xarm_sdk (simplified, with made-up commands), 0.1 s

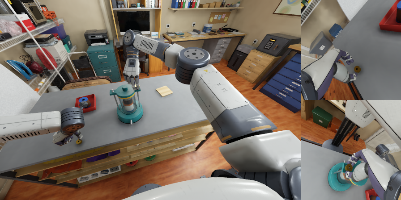R 582 -66 230, 0 0 -100, -95 32 0, 22, tips 15 27 124, 24 64 126, 7 64 126, -10 41 66, -21 39 59. L 449 299 56, -1 0 -100, -26 -97 0, 37, tips 15 -21 125, 23 -73 125, 6 -73 125, -10 -40 66, -21 -39 60. Base. Camera 128 -21 567, 68 -18 -71, -26 -97 0
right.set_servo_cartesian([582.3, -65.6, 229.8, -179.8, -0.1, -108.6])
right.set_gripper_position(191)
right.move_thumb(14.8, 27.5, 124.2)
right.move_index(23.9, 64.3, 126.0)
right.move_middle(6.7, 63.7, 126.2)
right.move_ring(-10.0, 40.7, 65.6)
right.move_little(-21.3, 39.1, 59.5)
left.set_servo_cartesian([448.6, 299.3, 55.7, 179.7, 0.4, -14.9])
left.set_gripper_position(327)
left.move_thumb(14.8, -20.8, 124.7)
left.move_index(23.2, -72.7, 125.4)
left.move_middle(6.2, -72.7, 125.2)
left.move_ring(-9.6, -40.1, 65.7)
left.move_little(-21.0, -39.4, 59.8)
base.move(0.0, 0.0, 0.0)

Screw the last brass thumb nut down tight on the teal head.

right.set_servo_cartesian([583.2, -65.9, 228.8, -179.8, -0.1, -110.3])
right.set_gripper_position(59)
right.move_thumb(15.3, 31.8, 123.7)
right.move_index(23.2, 61.9, 125.3)
right.move_middle(6.2, 61.4, 125.0)
right.move_ring(-10.0, 40.8, 64.8)
right.move_little(-21.0, 39.2, 59.3)
left.set_servo_cartesian([449.3, 299.4, 55.5, 179.7, 0.4, -14.9])
left.set_gripper_position(328)
left.move_thumb(14.7, -20.2, 124.0)
left.move_index(23.2, -72.5, 125.4)
left.move_middle(6.1, -72.6, 125.2)
left.move_ring(-9.6, -39.9, 65.1)
left.move_little(-21.6, -39.4, 59.1)
